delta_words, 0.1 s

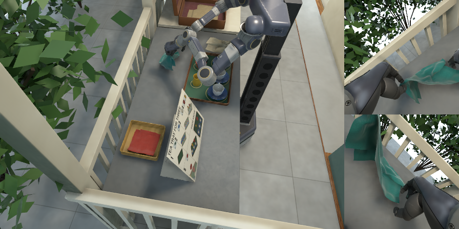R 49 1226 1466, -7 100 0, -100 -7 0, 27, tips 15 18 124, 15 76 126, 6 44 74, -10 40 66, -21 39 59. L -12 1106 1277, -4 100 9, 97 6 -25, 0, tips 15 -39 124, 16 -54 125, 7 -45 63, -10 -43 56, -22 -42 51. Base. Camera 1270, 0 82 57, 100 0 0

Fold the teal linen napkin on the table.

R right 1 down 13 near 2 ccw 2 tipright 2 close 1t500500500i500500500m501500500r500500500l500500501 L right 0t501491497i501508497m500500500r500500500l500500500 B500500500
